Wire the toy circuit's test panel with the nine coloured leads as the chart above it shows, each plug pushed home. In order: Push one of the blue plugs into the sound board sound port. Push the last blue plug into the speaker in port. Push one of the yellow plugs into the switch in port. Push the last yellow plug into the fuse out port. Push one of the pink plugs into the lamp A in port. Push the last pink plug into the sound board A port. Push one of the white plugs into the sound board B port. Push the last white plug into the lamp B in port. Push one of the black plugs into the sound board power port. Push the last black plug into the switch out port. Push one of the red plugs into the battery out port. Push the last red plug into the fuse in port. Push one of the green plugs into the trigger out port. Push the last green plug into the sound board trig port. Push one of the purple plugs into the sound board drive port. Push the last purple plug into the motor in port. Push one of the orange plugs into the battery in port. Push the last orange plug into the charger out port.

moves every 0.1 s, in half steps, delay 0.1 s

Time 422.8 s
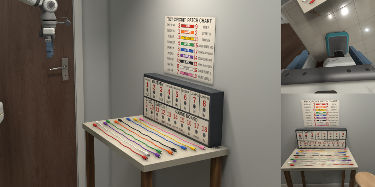C511 R397550721501600500513500401110e321465674

hold
B502500500
B509500500
B518500500
B526500500
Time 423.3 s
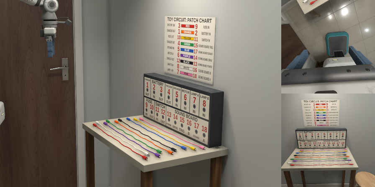C511 R400550721501600500513500401110e323465674

B533500500
B540500500
B545500499
B548500499
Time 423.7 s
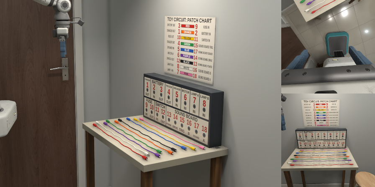C511 R415550723501600500513500401110e337465676

B549500499
B549500499
B547500499
B544500499
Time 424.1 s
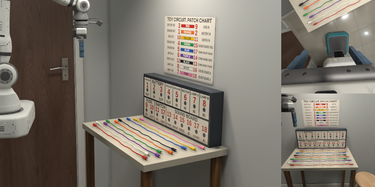C511 R436550726501600500513500401110e358465679

B538500499
B531500499
B524500499
B515500499
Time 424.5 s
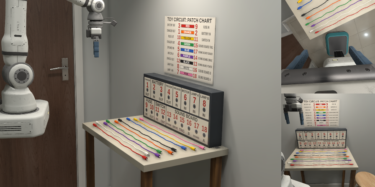C511 R452550728500600500513500401110e374465681

hold
hold
hold
hold
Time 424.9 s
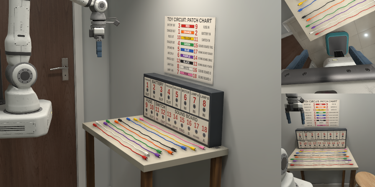C511 R454550729501600500513500401110e378465682

hold
hold
B500500500
R500506500e500506500
